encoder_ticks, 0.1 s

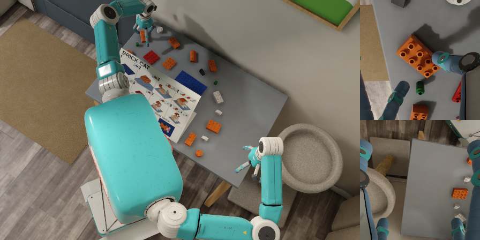R joints 83 52 -49 103 97 -110 -21, 443 -192 312, 0 0 -100, 0 100 0, 126, tips 0 -73 123, 72 0 123, 0 72 123, -72 0 123. L joints 32 93 -61 68 -71 61 -32, 340 702 55, 0 0 -100, 98 -20 0, 42, tips 0 28 123, 95 0 110, 0 -28 123, -95 0 110. Torso joints 390. Base. Camera -139 -404 1732, 25 32 -92, 91 -40 11
2988,2638,1489,3219,3150,794,1813,126,0,-73,123,72,0,123,0,72,123,-72,0,123,2411,3105,1352,2824,1237,2746,1688,42,0,28,123,95,0,110,0,-28,123,-95,0,110,390,0,0,2048

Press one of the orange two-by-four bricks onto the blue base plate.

2988,2637,1489,3218,3150,794,1813,126,0,-73,123,72,0,123,0,72,123,-72,0,123,2409,3095,1350,2813,1235,2742,1684,43,0,28,123,97,0,108,0,-28,123,-97,0,108,390,0,0,2048
